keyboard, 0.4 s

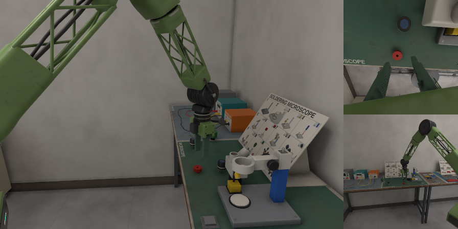R 111 407 805, 0 100 0, 37 0 -93, 51. Base. Camera 498, 0 29 96, 100 2 0

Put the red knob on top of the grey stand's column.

> a10 f41 w9 q1
